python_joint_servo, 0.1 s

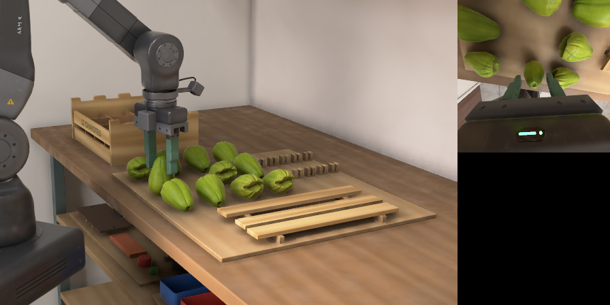R joints 36 16 114 0 49 -14, 276 -239 73, 0 0 -100, -37 -93 0, 52. Torso joints 381. Camera -1004 -939 505, 88 38 -27, 40 -92 1
arm.servo_j([0.628, 0.285, 1.992, -0.002, 0.862, -0.248])
arm.gripper.move(0.052)
torso.move(0.381)

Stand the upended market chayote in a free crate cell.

arm.servo_j([0.626, 0.288, 1.993, -0.002, 0.859, -0.020])
arm.gripper.move(0.047)
